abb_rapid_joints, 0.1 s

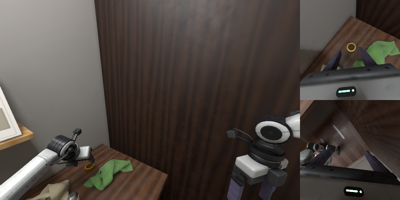R joints -2 127 -8 125 118 -63 26, 328 -389 958, 0 0 -100, 0 -100 0, 128. L joints 60 21 -45 70 -146 77 30, 714 199 886, 57 -1 -82, -2 -100 0, 72. Torso joints 336. Base. Head -14 14. Camera 161 -23 1356, 94 -24 -25, -25 -97 0
T_ROB_R: MoveAbsJ [-1.6,127.2,-7.8,124.9,117.7,-62.8,26.0], vmax, fine, tool0;
T_ROB_R: g_MoveTo 128.0;
T_ROB_L: MoveAbsJ [59.7,21.4,-45.4,70.4,-146.4,76.6,29.7], vmax, fine, tool0;
T_ROB_L: g_MoveTo 71.8;
Set_torso [336.3];
Set_base [0.0,0.0,0.0];
Set_head [-14.3,14.4];

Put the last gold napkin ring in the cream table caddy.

T_ROB_R: MoveAbsJ [-1.5,127.2,-7.9,124.9,117.7,-62.8,26.0], vmax, fine, tool0;
T_ROB_L: MoveAbsJ [61.6,17.7,-46.3,61.2,-146.4,71.0,26.4], vmax, fine, tool0;
Set_base [-0.3,0.0,0.0];
